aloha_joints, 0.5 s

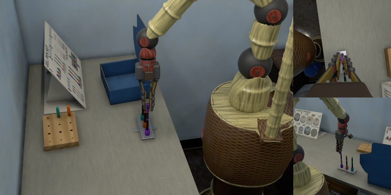R joints 0 -5 34 113 17 39 -113, 438 54 181, -2 18 -98, 99 17 1, 12. Torso joints 250. Base. Camera 367 1310 1193, 5 -79 -61, -100 -6 0
[-0.005, -0.086, 0.596, 1.981, 0.295, 0.689, -1.970, 0.09, 0.250, 0.000, 0.000, 0.000]

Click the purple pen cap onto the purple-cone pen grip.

[0.033, -0.080, 0.613, 1.973, 0.372, 0.699, -2.069, 0.00, 0.250, 0.000, 0.000, 0.000]
